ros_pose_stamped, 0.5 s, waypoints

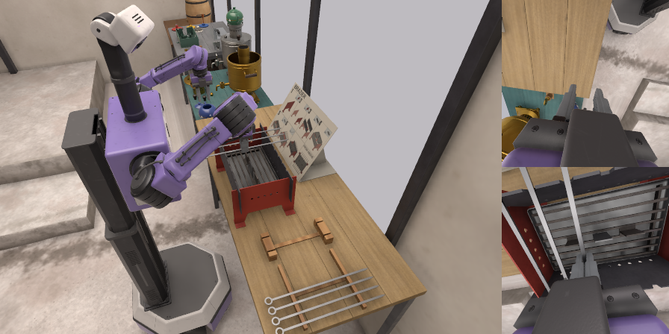R 411 71 195, 0 0 -100, -1 -100 0, 6. L 324 473 232, 0 0 -100, -100 1 0, 35. Base. Camera 163 -889 991, 20 71 -67, 95 -30 -3
right_pose: {position: {x: 0.4112, y: 0.0708, z: 0.1949}, orientation: {x: 1.000, y: -0.006, z: 0.002, w: 0.001}}
right_gripper: {position: 0.0059}
left_pose: {position: {x: 0.3243, y: 0.4735, z: 0.2322}, orientation: {x: 0.702, y: -0.712, z: 0.002, w: 0.001}}
left_gripper: {position: 0.0347}
base: {forward: 0.0000, left: 0.0000, turn_left: 0.000}

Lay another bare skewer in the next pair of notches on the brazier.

right_pose: {position: {x: 0.4112, y: 0.0708, z: 0.1944}, orientation: {x: 1.000, y: -0.007, z: 0.002, w: 0.001}}
right_gripper: {position: 0.0209}
left_pose: {position: {x: 0.3244, y: 0.4731, z: 0.2323}, orientation: {x: 0.702, y: -0.712, z: 0.001, w: 0.001}}
